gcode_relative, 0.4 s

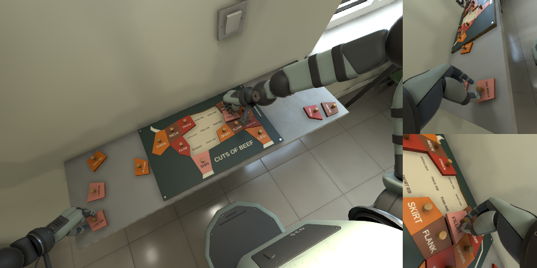R 534 -120 44, 0 -1 -100, 93 38 -1, 3, tips 13 27 105, 14 49 106, 5 37 60, -9 34 54. L 390 457 50, 0 0 -100, -65 76 0, 13, tips 13 -21 105, 12 -58 106, 5 -36 62, -8 -34 55. Base. Camera 231 108 649, 40 -13 -91, -44 -90 -6

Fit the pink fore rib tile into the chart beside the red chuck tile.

T1 G91 G1 X1.2 Y-0.4 Z-5.3 A-0.1 B2.1 C-0.5 S0.0
T2 G91 G1 X1.7 Y-1.8 Z-19.5 A-0.3 B0.1 C0.0 S4.3
T2 M100 (thumb) -0.1 -6.2 0.0
T2 M100 (index) 1.1 7.3 0.0
